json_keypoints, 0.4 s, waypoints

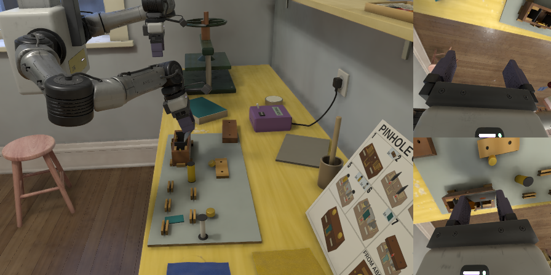R 493 -307 151, 31 -2 -95, -4 -100 1, 52. L 395 -10 322, 0 0 -100, 0 -100 0, 94. Base. Camera 507 -1302 607, 4 89 -46, 100 -6 -3
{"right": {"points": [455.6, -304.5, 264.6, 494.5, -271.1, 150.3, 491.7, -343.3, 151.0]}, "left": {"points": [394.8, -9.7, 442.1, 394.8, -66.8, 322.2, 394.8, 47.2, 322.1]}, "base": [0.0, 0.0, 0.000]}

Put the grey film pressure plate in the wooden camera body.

{"right": {"points": [423.5, -254.0, 233.1, 488.9, -225.4, 131.7, 486.2, -287.7, 131.6]}, "left": {"points": [394.6, -9.5, 441.6, 394.5, -66.5, 321.6, 394.5, 47.5, 321.6]}, "base": [0.2, 0.0, 0.000]}
